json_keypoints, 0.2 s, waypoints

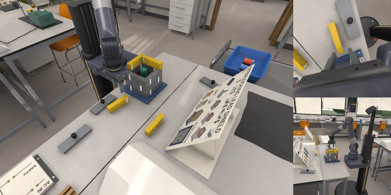R 336 -222 107, -1 1 -100, -99 13 1, 40. Base. Camera 820 -595 644, -44 54 -72, 79 61 -3
{"arm": {"points": [337.7, -223.3, 227.1, 366.1, -226.2, 106.7, 306.8, -218.5, 107.4]}, "base": [0.0, 0.0, 0.000]}

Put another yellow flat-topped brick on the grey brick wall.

{"arm": {"points": [342.6, -249.4, 204.3, 371.8, -254.1, 84.2, 312.6, -245.2, 84.3]}, "base": [0.1, 0.0, 0.000]}
